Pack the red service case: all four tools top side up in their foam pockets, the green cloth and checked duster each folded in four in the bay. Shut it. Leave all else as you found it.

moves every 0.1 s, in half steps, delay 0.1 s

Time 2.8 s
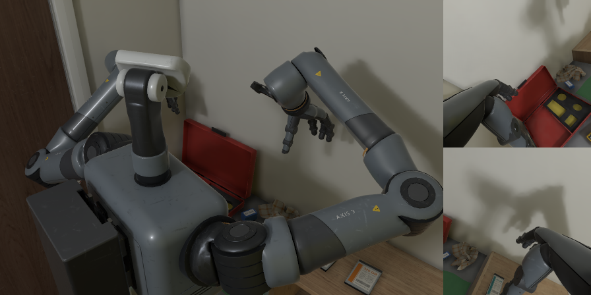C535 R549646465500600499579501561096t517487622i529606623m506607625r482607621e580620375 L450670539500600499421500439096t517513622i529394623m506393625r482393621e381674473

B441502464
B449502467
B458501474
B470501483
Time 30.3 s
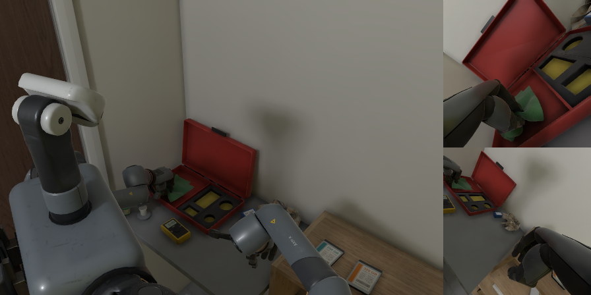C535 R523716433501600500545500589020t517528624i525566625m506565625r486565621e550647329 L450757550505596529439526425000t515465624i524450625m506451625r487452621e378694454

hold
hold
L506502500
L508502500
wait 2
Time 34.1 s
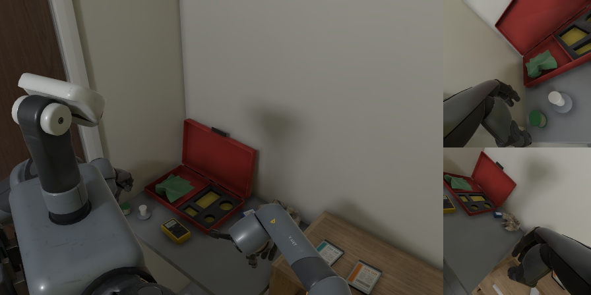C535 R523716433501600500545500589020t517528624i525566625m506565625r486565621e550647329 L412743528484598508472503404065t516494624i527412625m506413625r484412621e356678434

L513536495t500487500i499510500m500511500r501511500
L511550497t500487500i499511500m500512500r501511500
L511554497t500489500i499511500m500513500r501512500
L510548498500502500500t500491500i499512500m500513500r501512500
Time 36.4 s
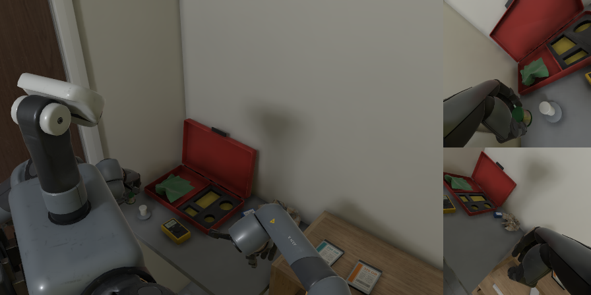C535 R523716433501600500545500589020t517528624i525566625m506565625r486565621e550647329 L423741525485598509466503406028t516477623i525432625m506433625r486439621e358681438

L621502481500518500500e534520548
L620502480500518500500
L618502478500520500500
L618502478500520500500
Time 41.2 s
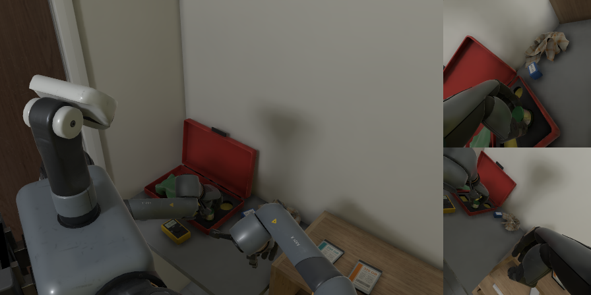C535 R523716433500600500545500589020t517528624i525566625m506565625r486565621e550648332 L490752515489598515432503426028t517476623i525431625m506432625r486439621e393698462

L501518499
L501516499503500500500
L500512500t502480495m500509497
L500506500500500500500
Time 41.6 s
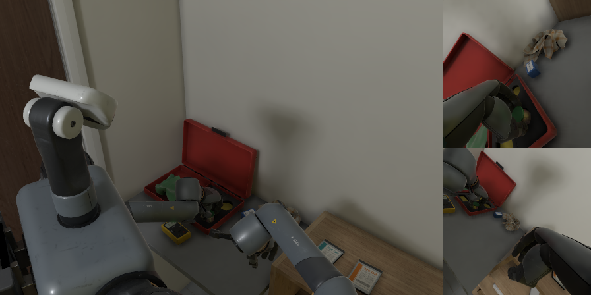C535 R523716433500600500545500589020t517528624i525566625m506565625r486565621e550648332 L490755515489598515432504426028t517476623i525431625m506432625r486439621e394699461

hold
L501500499
Lt502484497i499509498m500507498
L501500499t501495499i500503499m500502499
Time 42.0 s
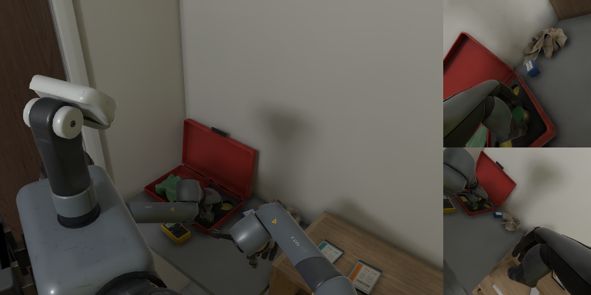C535 R523716433500600500545500589020t517528624i525566625m506565625r486565621e550648332 L490755515489598515432504426028t516476623i525431625m506433625r486439621e394699461

Lt500501500i500499500m500499500r500499500
L501498499i500499500r500498500
L501496499t500501500i500498500m500498500r500497500
L500488500t500502500i500498500m500498500r500497500
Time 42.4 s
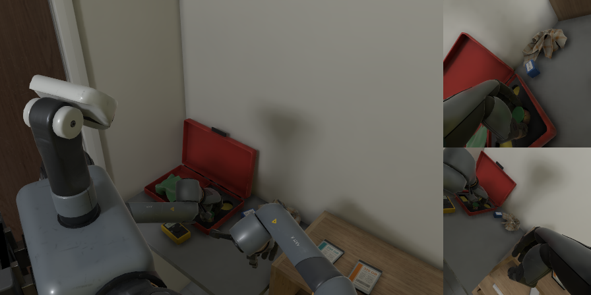C535 R523716433500600500545500589020t517528624i525566625m506565625r486565621e550648332 L490755515489598515432504426032t516479624i526430625m506431625r486438621e394699461

L500478500t500505500i501495500m500493500r499493500
L501462499t500506500i501494500m500492499r499487500
L501452499t500504500m500494499
L501468499t500501500r499492500
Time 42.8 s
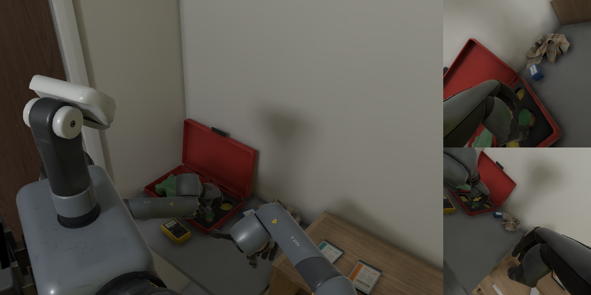C535 R523716433500600500545500589020t517528624i525566625m506565625r486565621e550648332 L490748515490598515432504426043t516483624i526424625m506424625r485428621e393698462

hold
hold
L501502501m500501500
L499500499t501502500i500498500m500498500r500498500
L487490493497500497500t501508500i501492500m500493500r499492500
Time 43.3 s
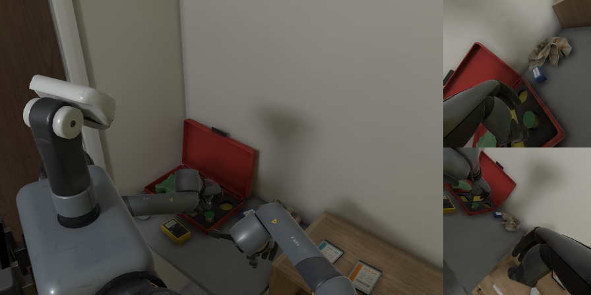C535 R523716433500600500545500589020t517528624i525566625m506565625r486565621e550648332 L490745515489598515432504426045t516484624i526423625m506423625r485423621e392697463

L470482486493502493500t500513500i501487500m500487500r499487500
L439488471484506485500t500515500i501485500m500485500r499485500e420468478
L413500458478510480500
L405506453477512478500
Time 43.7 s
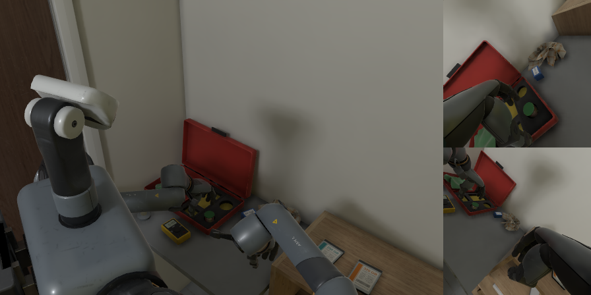C535 R524716433500600500545500589020t517528624i525566625m506565625r486565621e550648332 L481743510498600507431503428073t517498624i528408625m506408625r483408621e383694460

L409506454477510478500
L429506465481508482500
L455504478488504489500
L484504488493502496500
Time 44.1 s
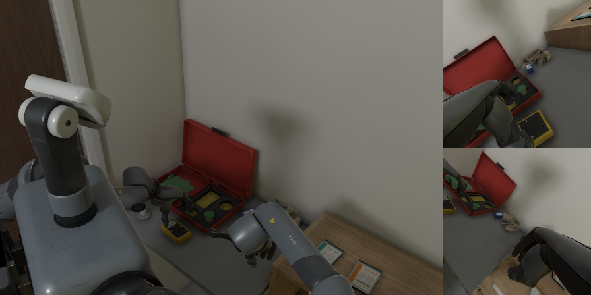C535 R522716433501600500545500589020t517528624i525566625m506565625r486565621e550648332 L462743501513599492426504433079t517501624i528405625m506405625r483405621e362681449

hold
hold
hold
hold
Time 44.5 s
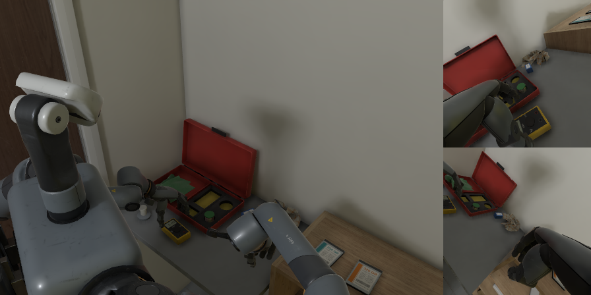C535 R523716433501600500545500589020t517528624i525566625m506565625r486565621e550647329 L461743500514598489426503433079t517501624i528405625m506405625r483405621e361680448

hold
hold
hold
hold
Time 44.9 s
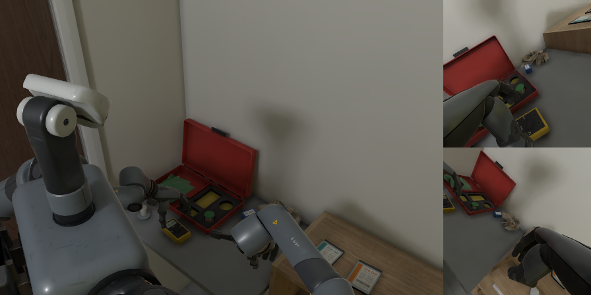C535 R524716433500600500545500589020t517528624i525566625m506565625r486565621e550647330 L462743500513599490426503433079t517501624i528405625m506405625r483405621e361680448

hold
L500504500
L501506499
hold
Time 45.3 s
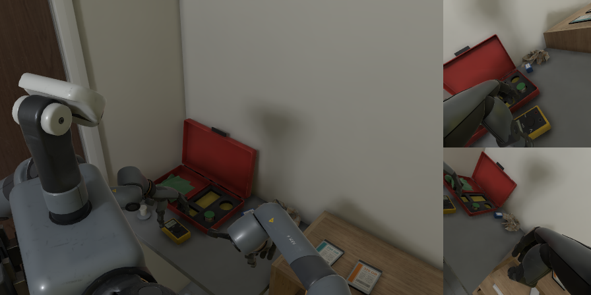C535 R522716433501600500545500589020t517528624i525566625m506565625r486565621e550647330 L460744500514598489426503433079t517501624i528405625m506405625r483405621e360679448

L510502495
hold
L504504498t500499500i500501500m500502500r500503500
L501516499t500493500i499506500m500507500r501508500
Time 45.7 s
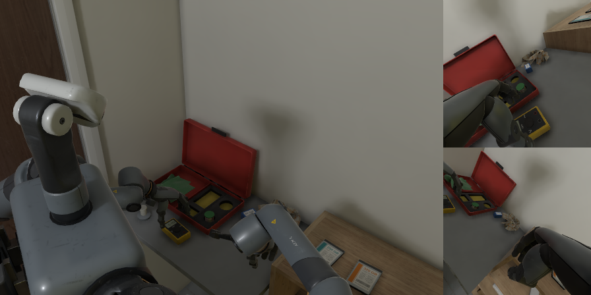C535 R523716433500600500545500589020t517528624i525566625m506565625r486565621e550647329 L461744500514599490426503433079t517501624i528405625m506405625r483405621e361680448

L503532500t500488500i499511500m500512500r501513500
L504546498t500489500i499511500m500512500r501513500
L507554498t500489500i499511500m500511500r501506500
L507550498500498500500t500497500i500504500m500505500r500505500
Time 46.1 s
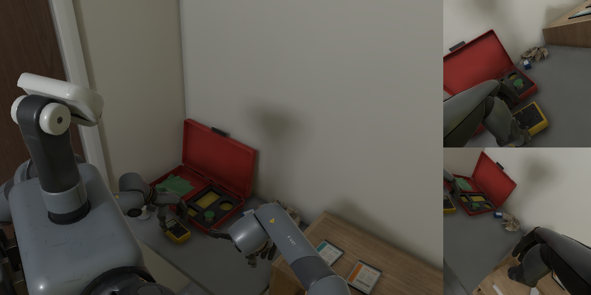C535 R523716433501600500545500589020t517528624i525566625m506565625r486565621e550647329 L461751500514598489426503433056t517490624i527417625m506418625r484419621e362683447

L504540498t500497500i500505500m500504500
L500526497t500501500i500501500m500501500r500504500
Lt500491499i500504499m500503499r500500501
Lt500489499i500505499r500499500
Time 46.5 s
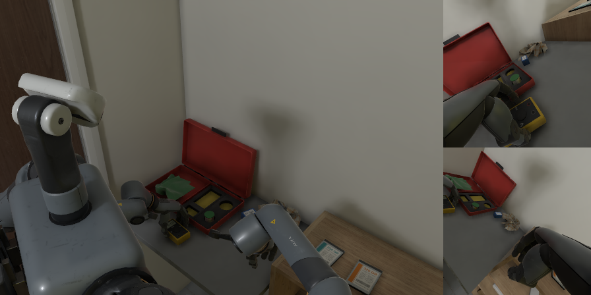C535 R523716433501600500545500589020t517528624i525566625m506565625r486565621e550647329 L462757500514598490426504433053t517490624i527420625m506421625r485421621e365686445

Lt500489499r500500499
Lt500488499i500506500m500503500r500501500
Lt501488499i499507500m500504500
Lt501487499r500501500
Lt501486499i499508499m500505499
Lt501484499i499509499
hold
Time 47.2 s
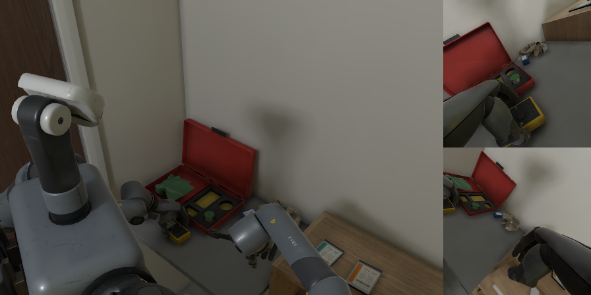C535 R523716433501600500545500589020t517528624i525566625m506565625r486565621e550647329 L462757500514598490426504432051t517488624i526421625m506421624r484420621e365686445

Lt501482498i499509499m500505499r500502500
L501486499
L503460500t501480497i499511498m500506499
L510434510500490500500
L516424521500474500500t502478497i499512498
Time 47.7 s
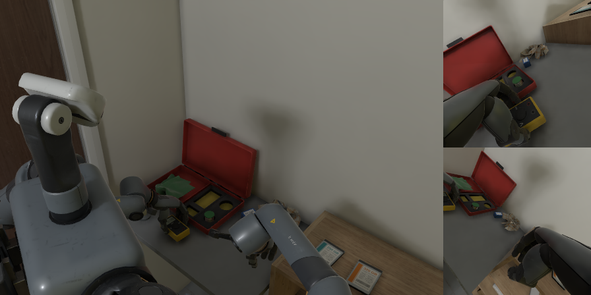C535 R523716433501600500545500589020t517528624i525566625m506565625r486565621e550647329 L461751501514598489427503432051t517488624i526421625m506421624r484420621e363685446

L527446533500458500500e518526487
L533480544500446500500
L536500550500442500500
L537504551500440500500
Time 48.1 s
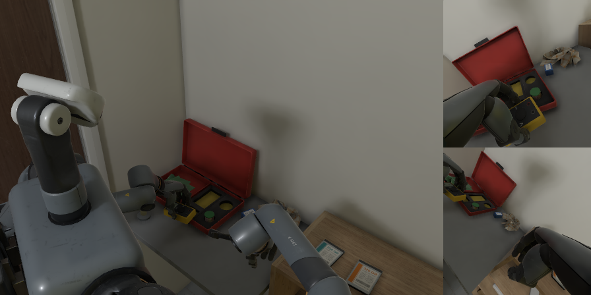C535 R523716433501600500545500589020t517528624i525566625m506565625r486565621e550647329 L466741508517598494449503414051t517488624i526421624m506421624r484420621e370692444

L537504551501438501500
L536502550501438501500
L536502550500440500500e587532515
L537504551500440500500e590524523
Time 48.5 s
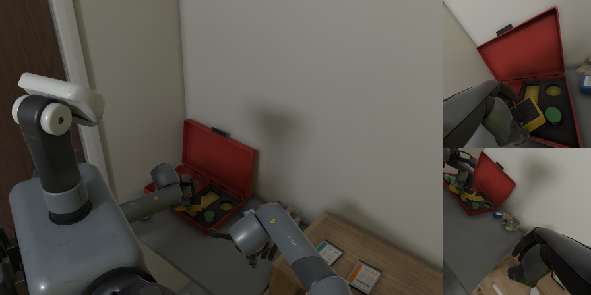C535 R523716433501600500545500589020t517528624i525566625m506565625r486565621e550647329 L474741521518598503498503400051t517488624i526421624m506421624r484420621e390705443

L539504552501438501500e594516527
L539504552501438501500
L537502551500440500500
L536502550500440500500
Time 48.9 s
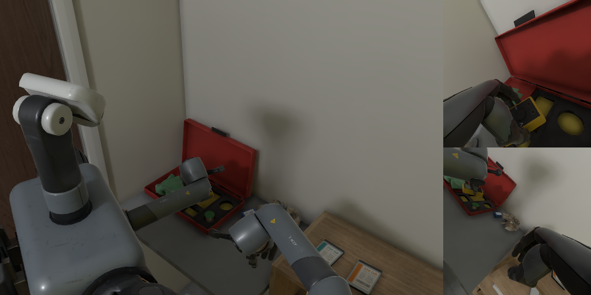C535 R523716433501600500545500589020t517528624i525566625m506565625r486565621e550647329 L481741532515598510543503410051t517488624i526421624m506421624r484420621e413709449

L533514547500444500500
L530530541500454500500
L517542526500472500500
L503546511500488500500
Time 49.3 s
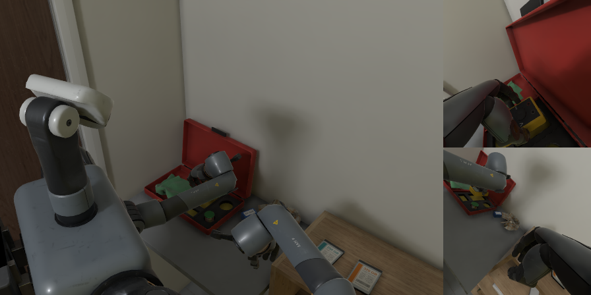C535 R524716433500600500545500589020t517528624i525566625m506565625r486565621e550647330 L489745542510598515573503432051t517488624i526421624m506421624r484420621e435705456

L493534505
hold
hold
hold
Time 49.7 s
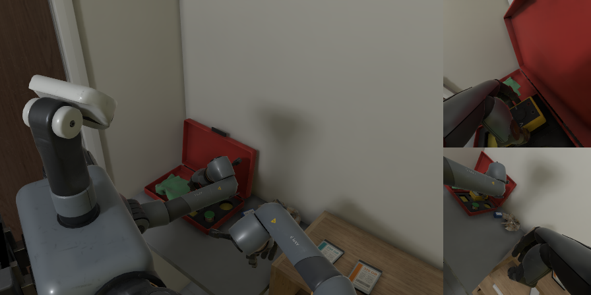C535 R523716433501600500545500589020t517528624i525566625m506565625r486565621e550648332 L488751543510598515575502434051t516488624i526421624m506421624r484420621e437704457

hold
hold
L506500497t503478497m500507499
hold
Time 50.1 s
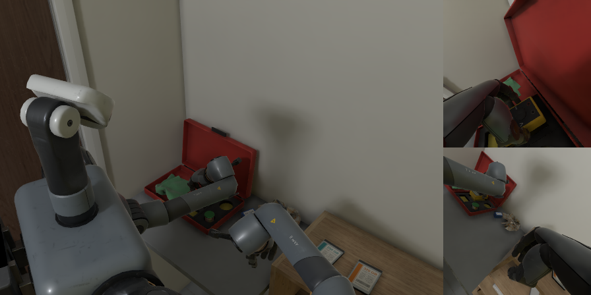C535 R523716433500600500545500589020t517528624i525566625m506565625r486565621e550648331 L488751543510598515575503434051t517488624i526421624m506421624r484420621e437704457

hold
hold
hold
L499500501
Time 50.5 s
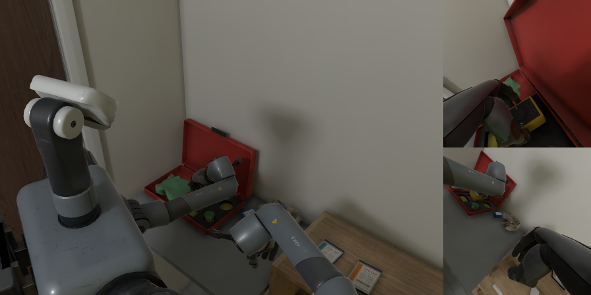C535 R523716433500600500545500589020t517528624i525566625m506565625r486565621e550648332 L488751543510598515575503434050t517488624i526421624m506421624r485421621e437704457

hold
hold
L501500499
hold
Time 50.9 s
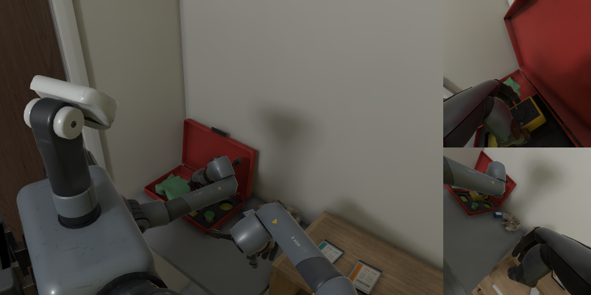C535 R524716433500600500545500589020t517528624i525566625m506565625r486565621e550648332 L488751543510598515575503434050t517488624i526421624m506421624r485421621e436704457

hold
hold
hold
hold
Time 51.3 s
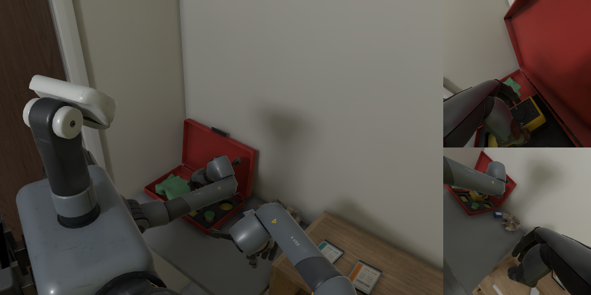C535 R523716433500600500545500589020t517528624i525566625m506565625r486565621e550648332 L488751543510598515575503434050t517488624i526421624m506421624r485421621e436704457

hold
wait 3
L503500497
L506500497
hold
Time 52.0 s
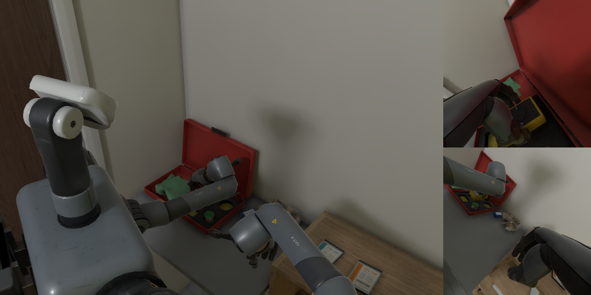C535 R523716433500600500545500589020t517528624i525566625m506565625r486565621e550648332 L488751543510598515575503434050t517488624i526421624m506421624r485421621e436704457

hold
L501500499
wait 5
L497504497500504503500
L494508497500508506500
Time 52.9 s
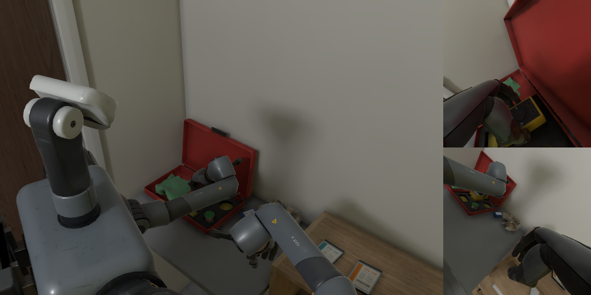C535 R523716433500600500545500589020t517528624i525566625m506565625r486565621e550648332 L489750542510598515575503434050t517488624i526421624m506421624r485421621e437704457

L496510499
L500508500
L501512499
L501516499
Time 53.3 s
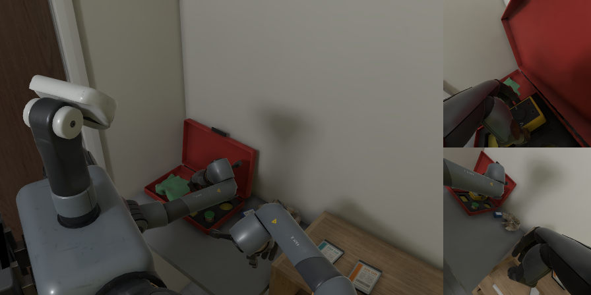C535 R523716433500600500545500589020t517528624i525566625m506565625r486565621e550648332 L488752542508599515572505431050t517488624i526421624m506421624r485421621e436705457

L501518499
L501518499t501478497r500503499
L499514499
hold
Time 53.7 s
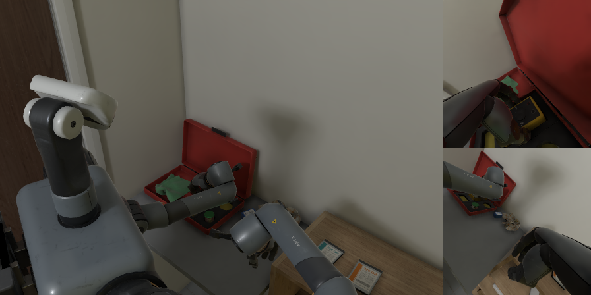C535 R523716433500600500545500589020t517528624i525566625m506565625r486565621e550648332 L488755542508599515572504431051t518488624i526421625m506421624r485421621e436705456

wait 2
Lt501479497i499511499m500506499r500502500
L501502499t500490500i500505500m500503500r500501500
Lt500501500i500499500m500500501r500499500
L501500499m500499500
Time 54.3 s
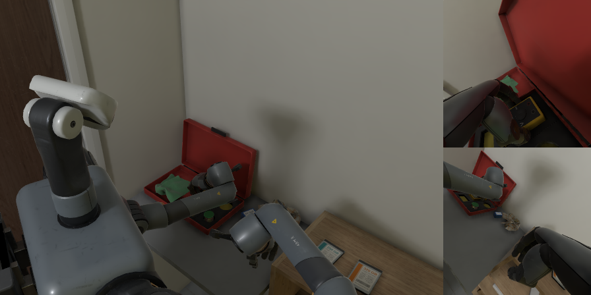C535 R523716433500600500545500589020t517528624i525566625m506565625r486565621e550648332 L488755542508599515572504431052t517489624i527420625m506421625r485421621e436705456

L501498499t500501500i500499500m500498500r500498500
L501488501t500501500i500498500m500497499r500498500
L501476501t500503500i500497500m500497500r500496500
L501460499t500503500i500497500m500497500e492498506
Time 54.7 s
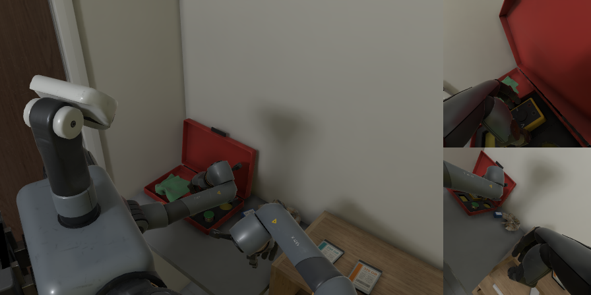C535 R523716433500600500545500589020t517528624i525566625m506565625r486565621e550648332 L488754542508599515572504431056t517491624i527418625m506418625r484419621e436705456

L501452499t500501500i500497500r500497500
L500468500m500498500
Lt500499500i500499500
hold
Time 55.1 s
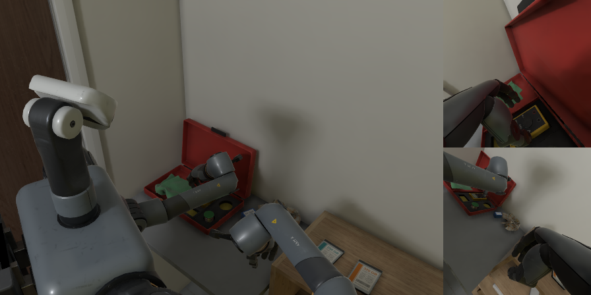C535 R523716433500600500545500589020t517528624i525566625m506565625r486565621e550648332 L488746542508599515572505431061t517493624i527415625m506415625r484416621e435704457

hold
hold
hold
L512488492500502500500t500495500i499505500m500505500r500505500
L528476482500506500500t500489500i499510500
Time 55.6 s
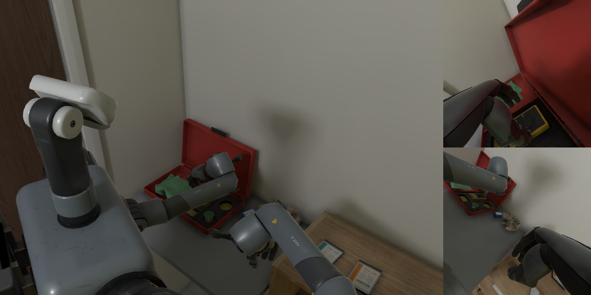C535 R523716433500600500545500589020t517528624i525566625m506565625r486565621e550648332 L488746542508599515572505431060t517492624i527415625m506415625r484416621e435704457

L555482464500514500500i500505500m500505500r500505500
L579496447501520499500t500496500i500505500m500505500r500505500
L592502438501524499500t500498500m500505500r500505500
L597504437500524500500t500497499i500504499m500502499e527494495
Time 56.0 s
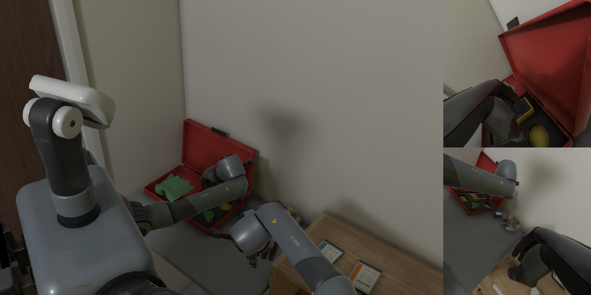C535 R523716433500600500545500589020t517528624i525566625m506565625r486565621e550648332 L501742533510598514564504423044t517483624i526423625m506422625r485422621e439705455

L594504440500524500500t500499500i500501500m500502500e524490506
L583506446500522500500t500496500i500503500m500502500e526490502
L565506456499516499500t500501500i500499500m500501500e523490502
L545502469500510497500e513490509
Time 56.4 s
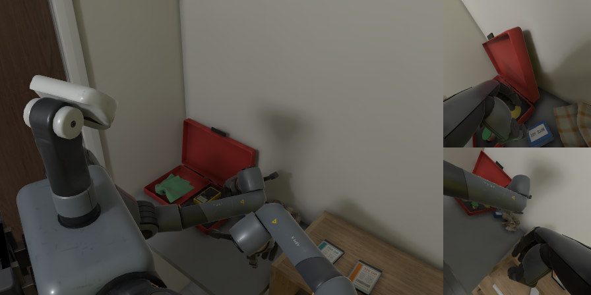C535 R523716433500600500545500589020t517528624i525566625m506565625r486565621e550648332 L521743521512598512550505413038t517480624i526426625m506425625r485425621e445703454

L522502485501506499500e503494508
L507502495e502498504
hold
hold
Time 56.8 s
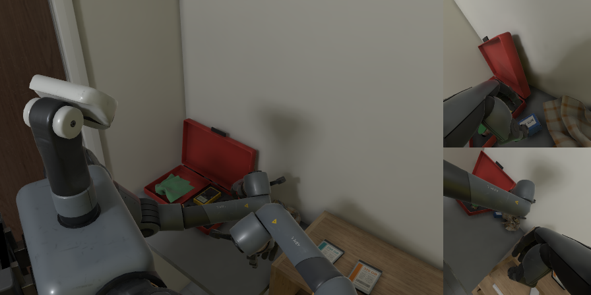C535 R523716433500600500545500589020t517528624i525566625m506565625r486565621e550648332 L525743518513598513547505412040t517482623i526425624m506425624r485425621e446702456

hold
L500518500497500500500
L500536500
L501550501
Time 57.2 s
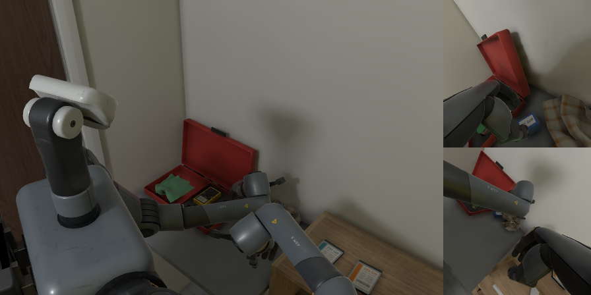C535 R523716433500600500545500589020t517528624i525566625m506565625r486565621e550648332 L525745518513598511547504412040t517482623i526425624m506425624r485425621e447702456

L501554501
L500546500
L501534499
L501520499
